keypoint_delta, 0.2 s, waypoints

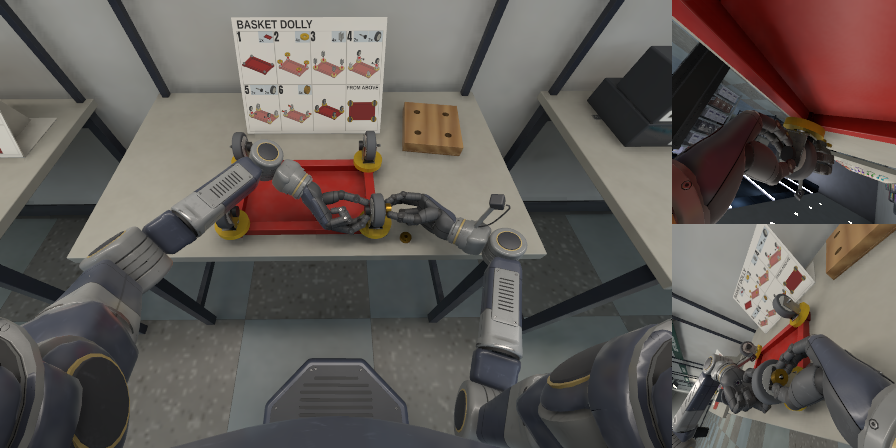R 125 513 367, -100 -1 -3, -3 25 97, 20, tips 15 30 124, 24 65 125, 6 65 125, -9 40 63, -21 40 57. L 61 513 366, 100 0 4, -3 -70 72, 18, tips 14 -30 124, 24 -63 125, 5 -63 125, -10 -43 56, -22 -42 51. Base. Head 0 57. Camera 599, 0 84 54, 100 0 0

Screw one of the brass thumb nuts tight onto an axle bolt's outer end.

R500500501500495517501505480t500510498i499495499m500494498r500500497l501500499 L500501500501505481499494516t502483495i499507498m500507497r500500500l501500500 B500500500
